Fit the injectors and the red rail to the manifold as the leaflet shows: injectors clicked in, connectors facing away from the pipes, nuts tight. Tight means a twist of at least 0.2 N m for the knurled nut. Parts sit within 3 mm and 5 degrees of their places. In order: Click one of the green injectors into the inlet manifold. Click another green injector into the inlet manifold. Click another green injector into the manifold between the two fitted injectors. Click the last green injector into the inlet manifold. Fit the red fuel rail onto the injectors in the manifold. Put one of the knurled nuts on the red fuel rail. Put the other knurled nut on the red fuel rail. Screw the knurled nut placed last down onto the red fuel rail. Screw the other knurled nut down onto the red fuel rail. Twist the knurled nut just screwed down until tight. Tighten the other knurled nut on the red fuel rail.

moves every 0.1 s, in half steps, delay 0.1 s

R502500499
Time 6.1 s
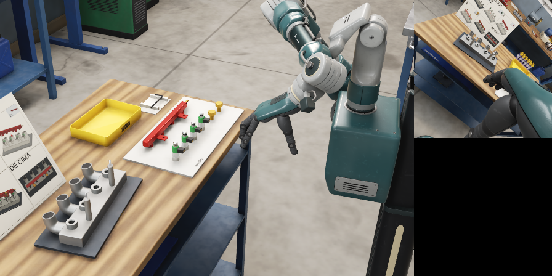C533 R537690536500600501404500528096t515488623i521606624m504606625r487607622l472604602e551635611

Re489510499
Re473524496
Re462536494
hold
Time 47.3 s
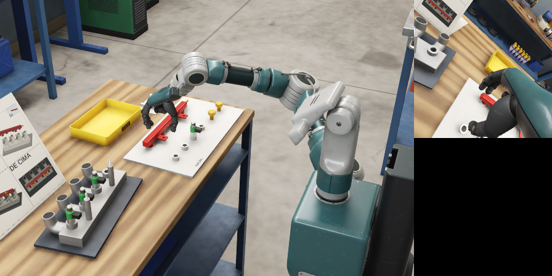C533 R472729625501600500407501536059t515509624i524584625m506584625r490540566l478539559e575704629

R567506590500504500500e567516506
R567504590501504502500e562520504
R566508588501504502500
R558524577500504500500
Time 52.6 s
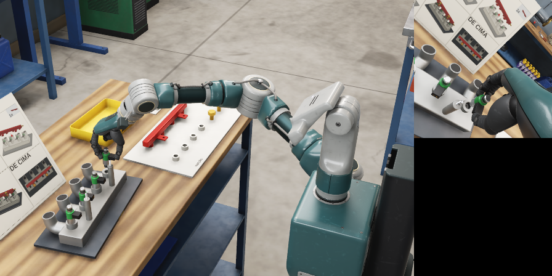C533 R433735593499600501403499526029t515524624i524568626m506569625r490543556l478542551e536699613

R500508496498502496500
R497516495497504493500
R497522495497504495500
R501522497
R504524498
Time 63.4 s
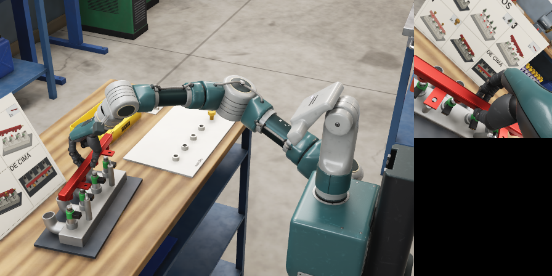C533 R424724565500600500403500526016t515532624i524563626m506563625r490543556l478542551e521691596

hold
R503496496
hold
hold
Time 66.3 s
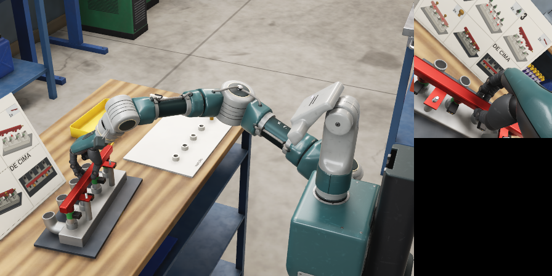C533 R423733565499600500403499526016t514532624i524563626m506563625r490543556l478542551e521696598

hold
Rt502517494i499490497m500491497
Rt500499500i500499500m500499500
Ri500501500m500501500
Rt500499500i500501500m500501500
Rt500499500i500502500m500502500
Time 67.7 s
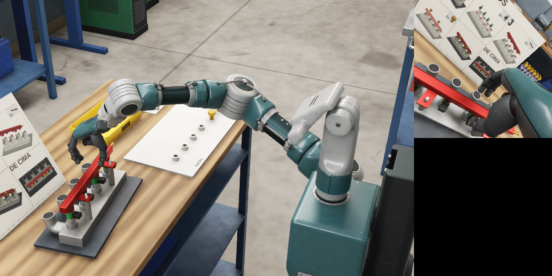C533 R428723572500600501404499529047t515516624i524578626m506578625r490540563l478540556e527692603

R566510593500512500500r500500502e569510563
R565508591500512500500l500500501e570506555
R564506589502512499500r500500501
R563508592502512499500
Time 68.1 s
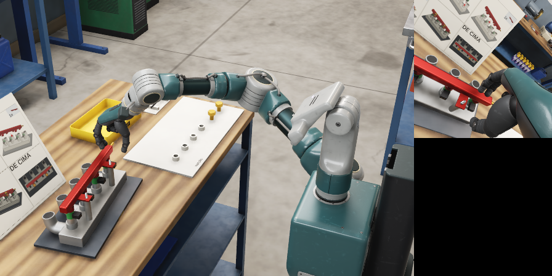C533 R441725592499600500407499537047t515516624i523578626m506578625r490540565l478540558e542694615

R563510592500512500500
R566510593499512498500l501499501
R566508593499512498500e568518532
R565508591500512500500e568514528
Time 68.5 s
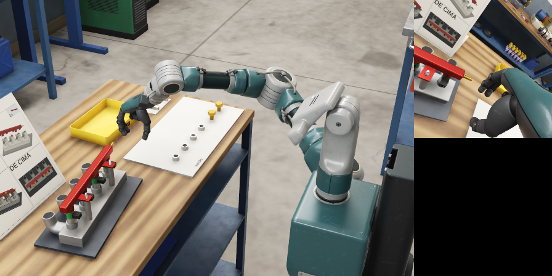C533 R453726609499600500410499544047t515516624i523578626m506578625r490540566l478540559e553697622

R565508591502512499500e564516523
R565508591502512499500e562520519
R564508594500512500500e560520516
R564508594500512500500e561520513
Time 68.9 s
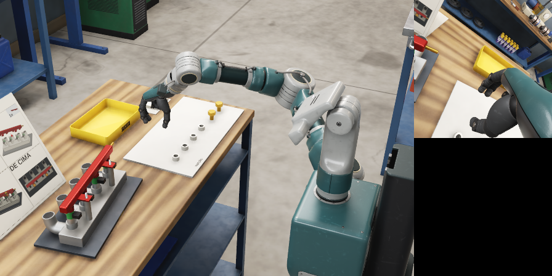C533 R467729631499600501415499553047t515516624i523578626m506578625r490540566l479539560e570702628

R566508593500512500500
R565508591500512500500
R565508591500512500500
R565508591502512499500
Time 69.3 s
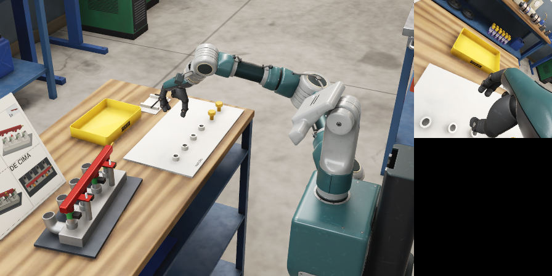C533 R479730648499600500419499559047t515516624i523578626m506578625r490540566l479539560e579705630

R565508591502514499500
R565508591500514500500e531508501
R565508591500512500500e529506500
R565508591500512500500e522506499
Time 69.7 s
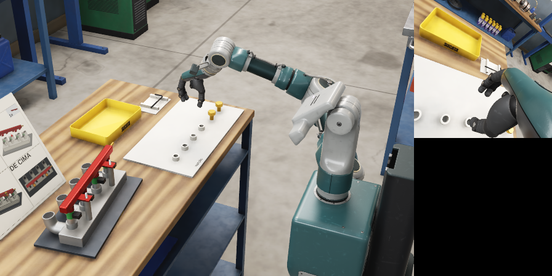C533 R493733671499600500426500567047t515516624i523578626m506578625r490540566l479539560e588708630

R565510591502512499500e513506500
R565508591502512499500
R563510587502512499500
R554524577500510500500
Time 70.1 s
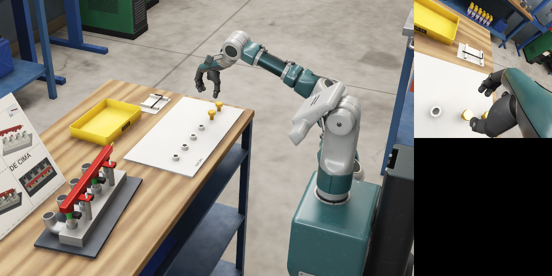C533 R505734688500600500431500572047t515516624i523578626m506578625r490540566l479539560e591709630

R543538559500508500500
R524544533503506501500
R511538510
R504520498
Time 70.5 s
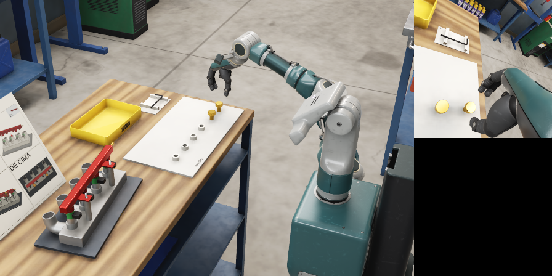C533 R513742701499600500435500576047t515516624i523578626m506578625r490540566l479539560e592712630

R501506497500500500500
hold
hold
R499510498t500503500i500497500m500497500
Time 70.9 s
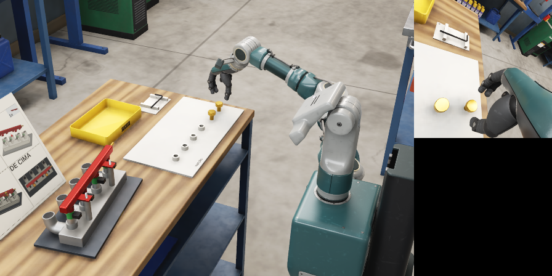C533 R513744701499600500435500576047t515516624i523578626m506578625r490540566l479539560e592712630

R496522502t500505500i500495500m500495500
R496532502t500505500i500495500
R498534501t500504500i500495500m500495500
R502530499t500504500i500495500m500495500
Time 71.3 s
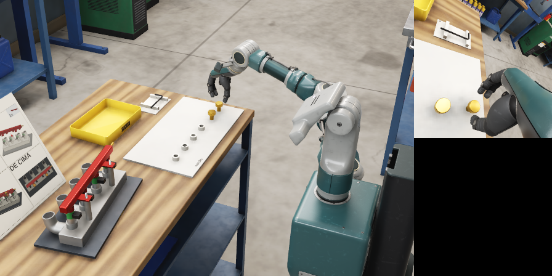C533 R512749702500600500435500576038t515520624i523573626m506574625r490540566l479539560e591714630

R503522496t500504500i500494500m500495500
R500512496t500504500i500494500m500495500
Rt500504500i500494500m500495500
Rt500504500i500494500m500495500
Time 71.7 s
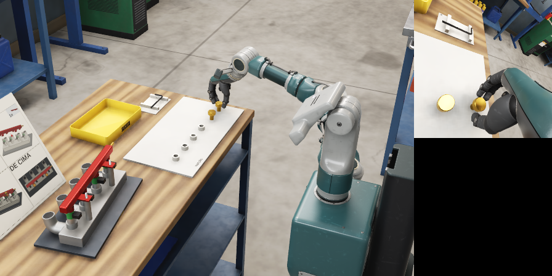C533 R513754702499600500435500576027t515524624i523566626m506567625r490540566l479539560e592715630

Rt500504500i500494500m500495500
Rt500505500i500499500m500495500
Rt500506499i500496499m500498499
R503498496t501517495i499491497m500493497r500500498l500500498
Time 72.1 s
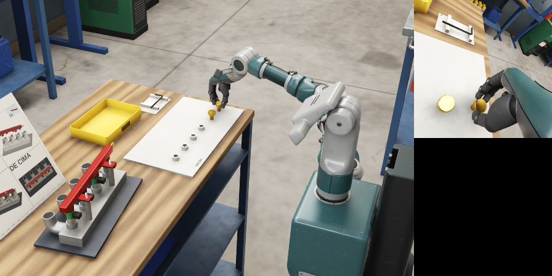C533 R512754702499600500435500576021t515527625i524562626m506564626r490540566l479539560e592715630

Rt502524491i498487495m500489494r500500497l501500497
hold
Rt502524491i497486495m500486494r500500497l501501497
R501494497t502525491r500500497
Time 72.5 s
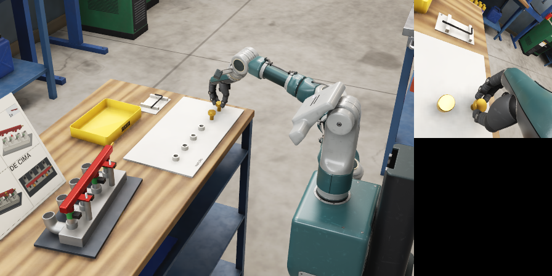C533 R513754702499600500435500576018t515529624i524561625m506564625r490540563l479539557e592715630

R502474495i497486495m499485494l500500498
R498454492499498498500t503526491r500500497l500500498
R484446470502492499500t503527490i498486495l500500498e490482502
R466452445502484499500t503528490i498485495r500501497l500501498e497484499
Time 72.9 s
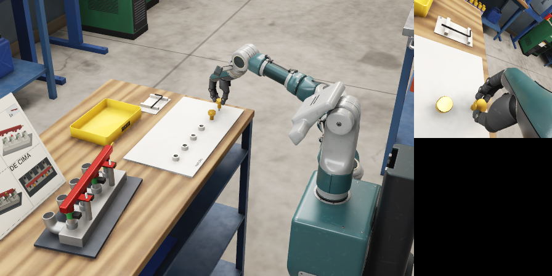C533 R513750702500600500435500576017t515529624i524560625m506563625r490540560l479540554e591714630

R452462421500476500500l500501498e503490496
R443472407500472500500
R437474399500470500500m500485493r500501499l500501499
R436474397500468500500
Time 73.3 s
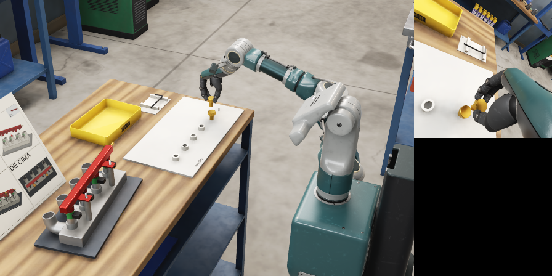C533 R502741685500600501423499563017t515529624i525559626m506563625r490541557l479541552e591711630

R436476397498468501500
R435476398498468501500t504528489r499501499
R435474398500468500500e467484500
R436474397500468500500e464482499
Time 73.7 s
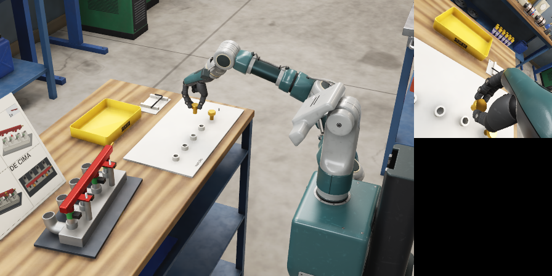C533 R490737667500600501412500547017t515529624i525559625m507563625r490542557l478541551e588710630

R437474399500470500500e463484497
R437476399498470501500e456484496
R436476397498468501500
R436476397500468500500
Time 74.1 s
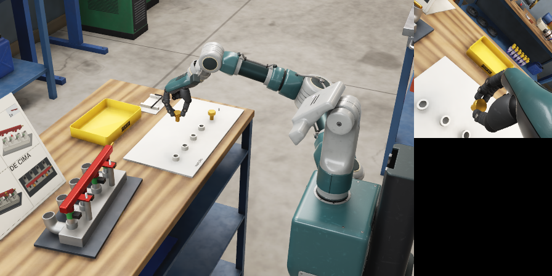C533 R477733647500600501403500526017t515529624i525559626m507563625r490542556l478541551e580706630

R436476397500468500500
R436474397500470500500
R437474399501470502500e437484483
R437474399499468503500e433480479
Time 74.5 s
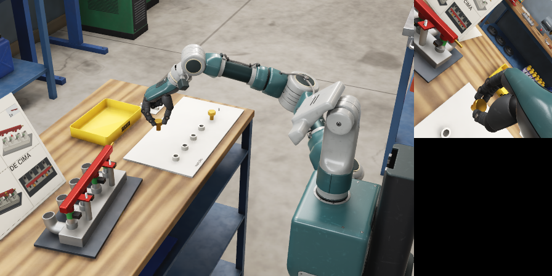C533 R464728626500600501400500504017t515529624i525559626m507563625r490542556l478541551e567703628

R437476399499468503500e428482474
R436476397500470500500e423484468
R438476396500470500500e420486462
R439476398500470500500e422484457
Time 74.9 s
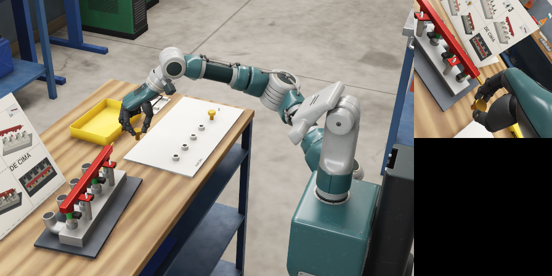C533 R451723605500600500402500482017t515529624i525559626m507563625r490542556l478541551e552699622

R442478405501470502500
R449482416501474502500t505528490r500501499
R466502441500482500500
R482518466500490500500
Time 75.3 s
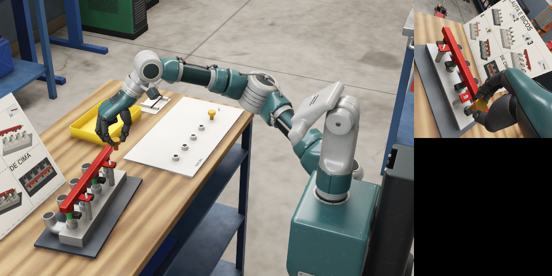C533 R439719586499600501408500461017t516529624i525559626m507563625r490542556l478541551e537696613

R494516487
hold
hold
hold
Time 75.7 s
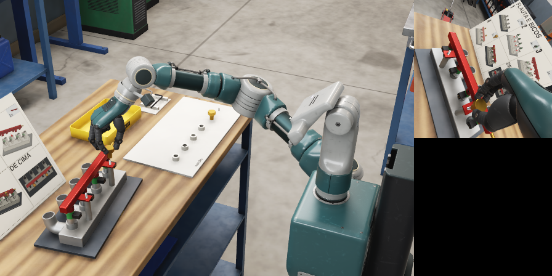C533 R436722582500600500410500457017t516529624i525560626m507563625r490543556l478542551e534697611

R500506496
R499514494
R499518494
R500516496
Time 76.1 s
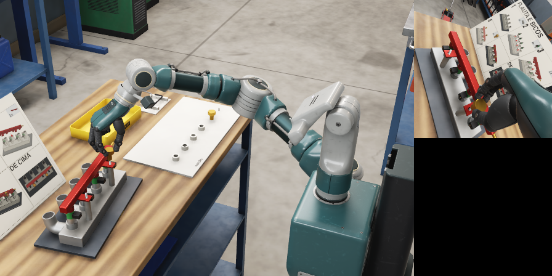C533 R436724581500600500410500457017t516529624i525560626m507563625r490543556l478542551e534698611

R501516497
R501516497498506501500
R501510497498534501500
R501504497500564500500e517472503
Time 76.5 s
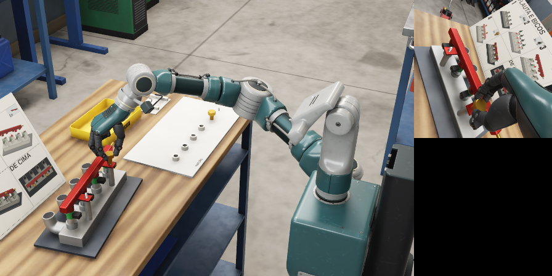C533 R436727581499600500408499461016t517530624i525559626m507563625r490543556l478542551e534700612

R501504497500580500500
R501504497500584500500
R501504497499586498500e488460475
R501504497499586498500
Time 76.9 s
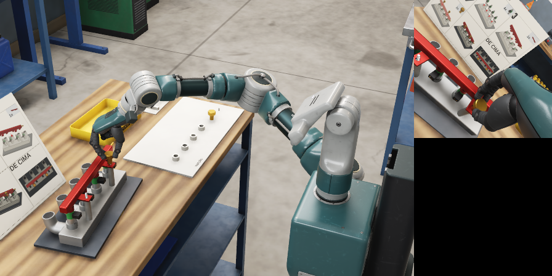C533 R436727581499600500403500523016t517530624i525559626m507563625r490543556l478542551e535691610

R502504499500586500500
R502504499500586500500e461470450
R504504498500586500500
R504504498502580499500
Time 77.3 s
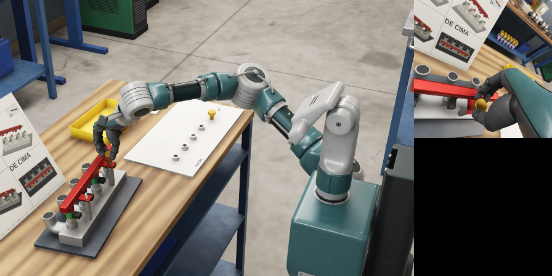C533 R435727582499600499427500569016t517530624i525560626m507563625r490543556l478542551e531686603

R503504496502552499500
R505502496501522497500t502527490i496485494m499484493
hold
hold
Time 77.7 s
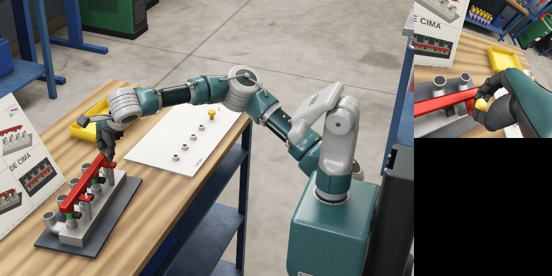C533 R435727582499600500451500587016t517530624i525560626m507563625r490543556l478542551e525684595

Rt501520493i497489496m499488495
R505500497t500507499i499496499m500496499
Rt500499500i501500500m500501500
Rt500499500i500501500
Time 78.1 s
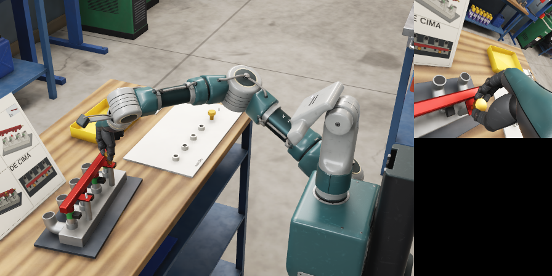C533 R435727582499600500451500587018t517529625i525561626m507564626r490543556l478542551e524684595

Rt500498500i500501500m500501500
R503496496t500498500i499502500m500502500
R503478496t499495499i499506499m500505499r500499501l500499501
R504460500t498490499i500513498m500511499r500499502l500499504
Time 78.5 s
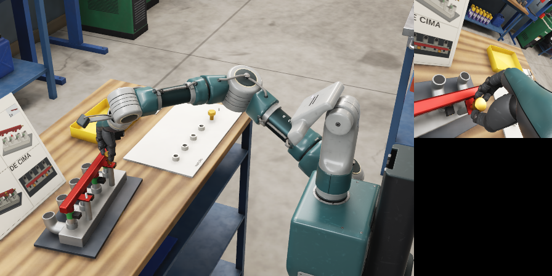C533 R436726582500600500451500587024t518527625i525565626m507567626r490543556l478541551e524684595

R518460520t498489500i498516498m500511500r500498506l500499503e522482510
R535474547500498500500i499510499m499507500r500499504l501499506
R550494574500496500500i499503500r500498504l501499504
R560512587500494500500i500499501r500498503l501499504
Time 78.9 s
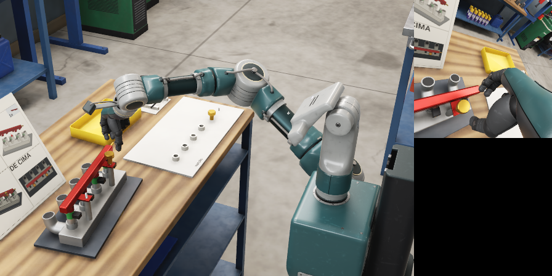C533 R442720591500600500450500587048t516516624i524579624m506578625r490540561l478540557e532681601

R566520593r500499503e576522573
R566520593500496500500e579520565
R566520593500494500500i500499500r500501502e580522557
R566520593500494500500e580528553
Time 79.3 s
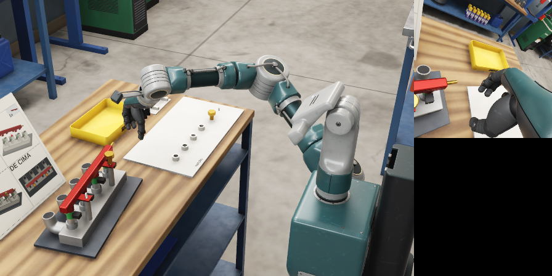C533 R453724608499600500447500585048t515515624i524578625m506578625r490539564l479539559e544684612

R566520593500496500500e580534549
R567520592502496499500e577534541
R567522592502494499500r500500501e579534536
R566520593e575532529
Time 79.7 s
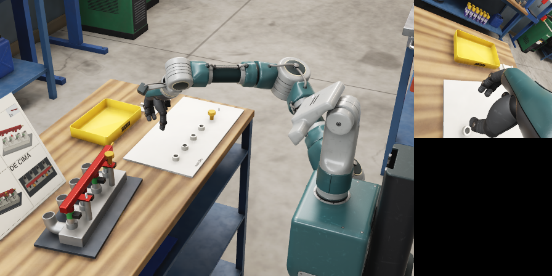C533 R467728628500600500444500583048t515515624i524578625m506578625r490540565l479539559e561690622

R566520593500496500500
R566520593500494500500
R566520595500494500500
R568520594500496500500
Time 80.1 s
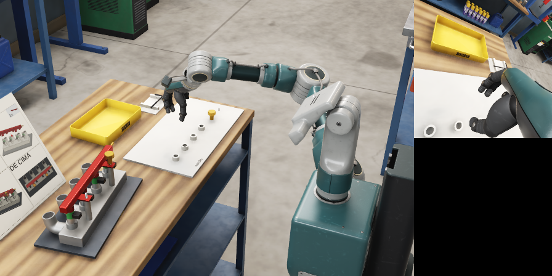C533 R480733648499600500441500581048t515515624i524578625m506578625r490540566l479539559e576697628

R567520592502496499500
R565520591502496499500e550524503
R566520593502496499500e547522500
R566518593501494502500e536518501
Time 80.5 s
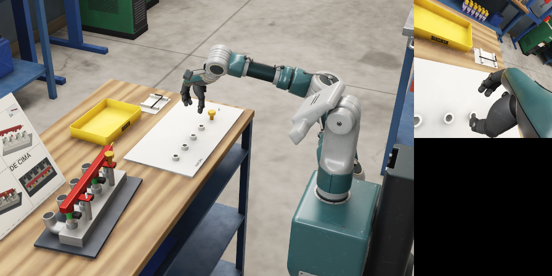C533 R493737668500600500438500579048t515515624i524578625m506578625r490540566l479539559e587704629

R562520586
R554520574500496500500
R537524547
R519528522
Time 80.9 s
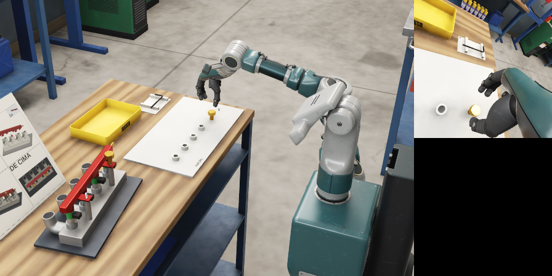C533 R505743686500600499436500576048t515515624i524578625m506578625r490540566l479539559e594708630

R507518506
hold
hold
hold
R501518497502500499500t500505500i500495500m500495500
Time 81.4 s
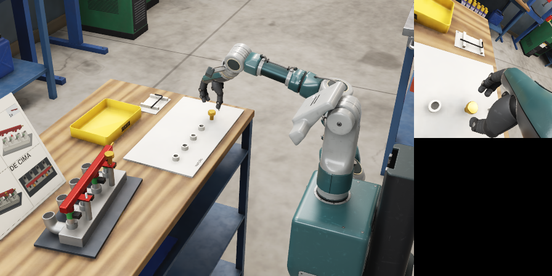C533 R506745687500600499436500576048t515515624i524578625m506578625r490540566l479539559e595709630

R502536499
R502544499t500505500i500495500m500495500
R501536497t500504500i500495500m500495500
R501520497t500504500i500495500m500495500
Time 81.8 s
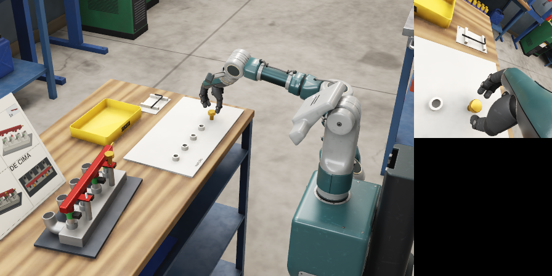C533 R506752687500600500436500576037t516520624i524572625m506573625r490540566l479539559e596711630

Rt499504500i500495500m500495500
R501498497t499504500i500495500m500495500
Rt500504500i500495500m500495500
Rt500505500i500495500m500495500
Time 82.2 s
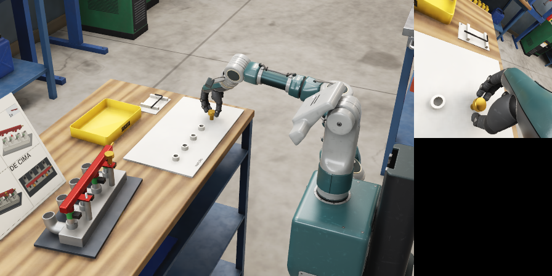C533 R506754687500600500436500576026t515525624i524566625m506566625r490540566l479539559e596712630

Rt500505500i500495500m500495500
Rt500501500i500499500m500499500
Rt501510497i499495498m500495498r500501499l500500499
Rt502521493i498491496m500490495r500500497l500500498
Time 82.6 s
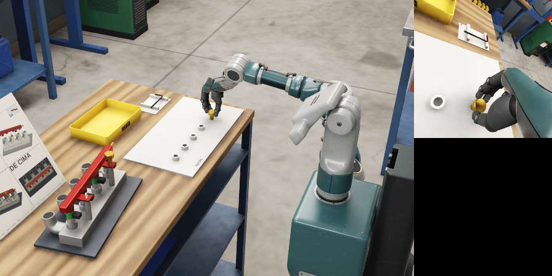C533 R506754687500600500436500576022t515527625i524563626m506564626r490540566l479539559e596712630

Rt503528489i498487495m500487493l501500497
Rt502526490m499487494r500500497
Rt502526490i498486495m499486494r500500497l501501497
R501494497r500500497
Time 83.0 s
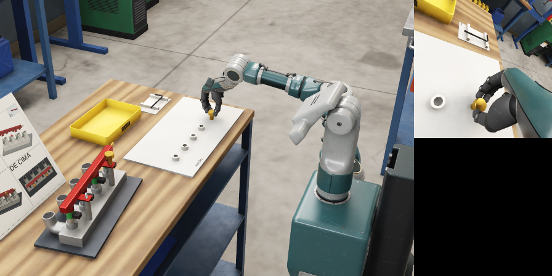C533 R506754687500600500436500576018t516530624i524562625m506564625r490540563l479539557e596712630

R501476497r500500497l500500498
R498454492501498502500r500500497l500500498
R486446469503492501500
R471452443502486499500
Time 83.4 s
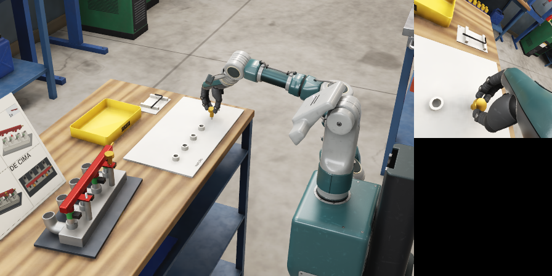C533 R506750687500600500435500576018t516530624i524562625m506564625r490540560l479540554e596711630

R456462419500480500500r500501498l500501498
R446470404500476500500e485482501
R443474397500472500500
R442474395500472500500r499501499l500501499
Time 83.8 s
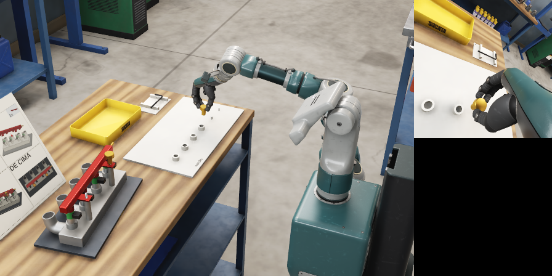C533 R496741670500600501424499565018t516530624i524562625m506564625r491541557l479541551e593707630

R444476394500472500500
R444476396500474500500
R443474397498474501500r500502499e463474497
R442474395498472501500
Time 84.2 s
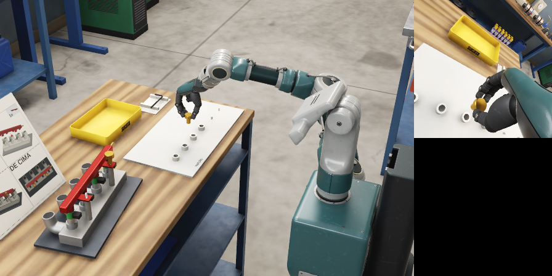C533 R486737651500600501414499551018t516530624i524562625m506564625r490541556l478542551e589705630

R442472395500472500500
R442476395500472500500
R443476397500472500500
R444474396501472502500e446474488
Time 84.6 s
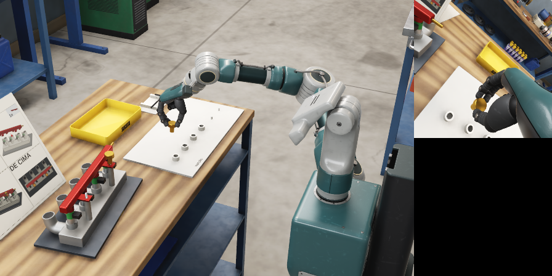C533 R474732630500600501406499534018t516530624i524562625m506564625r490543556l478542551e579700628

R444474394499474503500e441470483
R444474394498474501500e438472481
R443474397500474500500e432476477
R443476397501472502500e431482475
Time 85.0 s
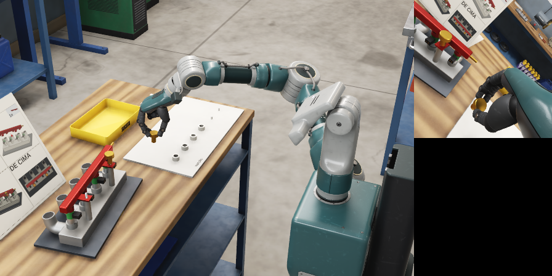C533 R461727606499600500401499512018t516530624i524562625m506564625r490543556l478542551e563692624

R442476395501472502500e428482470
R444476394500472500500t501525491e426482464
R444474394500474500500e428482459
R444476396498474501500e428484454
